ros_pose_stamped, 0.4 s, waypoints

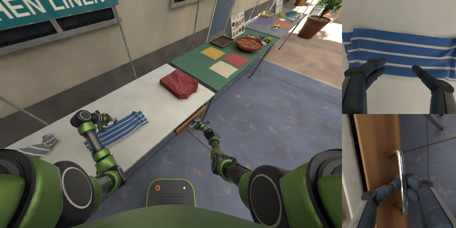R 652 -217 695, 67 35 -65, -49 -45 -75, 0, tips 0 0 138, 12 2 145, -12 -1 143. L 501 439 899, 15 14 -98, 62 -78 -2, 55, tips 0 37 146, 12 -35 147, -12 -35 146. Base. Head 0 55. Camera 108 0 1620, 57 0 -82, 0 -100 0
right_pose: {position: {x: 0.6516, y: -0.2172, z: 0.6949}, orientation: {x: -0.816, y: 0.401, z: -0.247, w: 0.336}}
right_gripper: {position: 0.0000}
right_thumb: {thumb_x: 0.0000, thumb_y: 0.0004, thumb_z: 0.1381}
right_index: {index_x: 0.0115, index_y: 0.0022, index_z: 0.1445}
right_middle: {middle_x: -0.0115, middle_y: -0.0011, middle_z: 0.1426}
left_pose: {position: {x: 0.5009, y: 0.4386, z: 0.8993}, orientation: {x: -0.940, y: -0.326, z: -0.093, w: 0.040}}
left_gripper: {position: 0.0547}
left_thumb: {thumb_x: 0.0000, thumb_y: 0.0366, thumb_z: 0.1456}
left_index: {index_x: 0.0115, index_y: -0.0349, index_z: 0.1466}
left_middle: {middle_x: -0.0115, middle_y: -0.0354, middle_z: 0.1464}
base: {forward: 0.0000, left: 0.0000, turn_left: 0.000}
head: {pan: 0.000, tilt: 0.960}

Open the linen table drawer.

right_pose: {position: {x: 0.5607, y: -0.3030, z: 0.6936}, orientation: {x: -0.816, y: 0.401, z: -0.248, w: 0.334}}
right_thumb: {thumb_x: 0.0000, thumb_y: 0.0153, thumb_z: 0.1291}
right_index: {index_x: 0.0115, index_y: -0.0192, index_z: 0.1319}
right_middle: {middle_x: -0.0115, middle_y: -0.0182, middle_z: 0.1336}
left_pose: {position: {x: 0.5004, y: 0.4386, z: 0.8994}, orientation: {x: -0.940, y: -0.327, z: -0.093, w: 0.040}}
left_gripper: {position: 0.0550}
left_thumb: {thumb_x: 0.0000, thumb_y: 0.0362, thumb_z: 0.1456}
left_index: {index_x: 0.0115, index_y: -0.0353, index_z: 0.1466}
left_middle: {middle_x: -0.0115, middle_y: -0.0360, middle_z: 0.1464}
head: {pan: -0.001, tilt: 0.957}
